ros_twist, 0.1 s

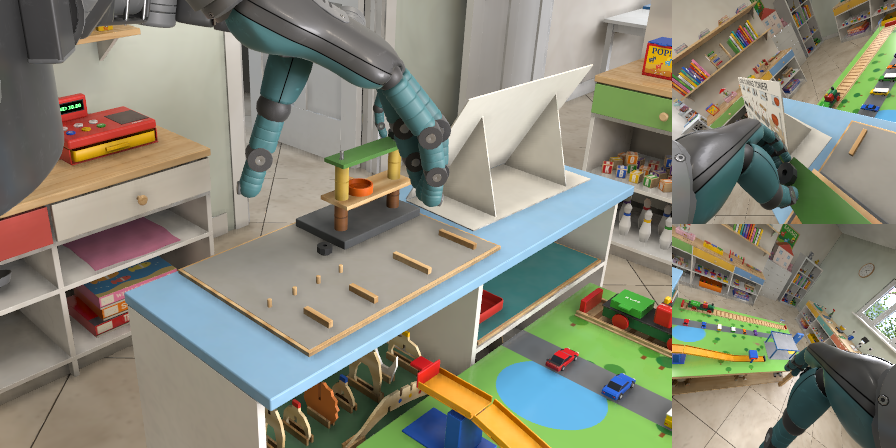R 388 -361 485, 0 0 -100, 100 0 0, 96, tips 15 -12 123, 21 106 124, 4 106 125, -13 107 122. L 574 565 194, -1 0 -100, -95 -30 1, 34, tips 14 -22 124, 24 -71 125, 6 -71 125, -10 -41 65. Base. Camera 351 -829 682, 7 89 -44, 100 -7 1

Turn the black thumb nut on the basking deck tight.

right_twist: {linear: {x: 0.000, y: 0.000, z: 0.000}, angular: {x: 0.00, y: 0.00, z: 0.00}}
right_gripper: {position: 0.096}
right_thumb: {thumb_x: 0.000, thumb_y: 0.000, thumb_z: 0.000}
right_index: {index_x: 0.000, index_y: 0.000, index_z: 0.000}
right_middle: {middle_x: 0.000, middle_y: 0.000, middle_z: 0.000}
right_ring: {ring_x: 0.000, ring_y: 0.000, ring_z: 0.000}
left_twist: {linear: {x: 0.002, y: 0.000, z: -0.005}, angular: {x: 0.03, y: -0.03, z: 1.72}}
left_gripper: {position: 0.034}
left_thumb: {thumb_x: 0.000, thumb_y: 0.000, thumb_z: 0.000}
left_index: {index_x: 0.000, index_y: 0.000, index_z: 0.000}
left_middle: {middle_x: 0.000, middle_y: 0.000, middle_z: 0.000}
left_ring: {ring_x: 0.000, ring_y: 0.000, ring_z: 0.000}
cmd_vel: {linear: {x: 0.000, y: 0.000}, angular: {z: 0.00}}
